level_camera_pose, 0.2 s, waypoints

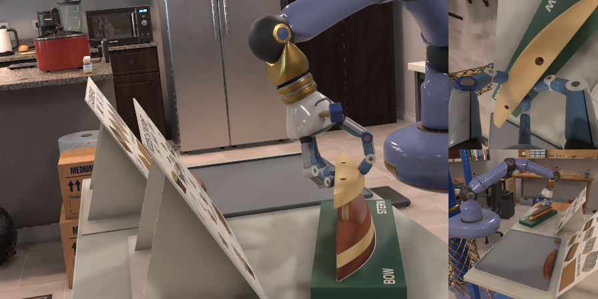R 163 311 1079, 38 92 -7, -91 39 15, 38, tips 0 -35 139, 17 15 131, -17 15 131. Base. Camera 441, -2 22 97, 100 9 0
R541578520538592493409539515038t500500500i500500500m500500500 B500500500

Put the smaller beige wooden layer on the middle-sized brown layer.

R541578520538592493409539515023t500512496i498494498m501494498
